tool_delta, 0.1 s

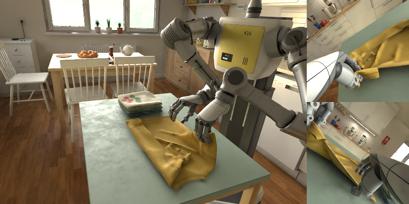R 143 457 830, -43 89 -17, -83 -47 -32, 44, tips 14 21 134, 24 81 135, 6 81 135, -11 81 132. L 214 407 620, 12 99 7, 83 -14 54, 0, tips 18 -48 132, 25 -63 135, 6 -61 134, -11 -58 131. Camera 489, 2 41 91, 100 -5 0

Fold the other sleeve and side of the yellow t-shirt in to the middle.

R501505506500500500500t500500500i500500500m500500500r500501500 L501500501t501483492i498513495m500505498r500500500
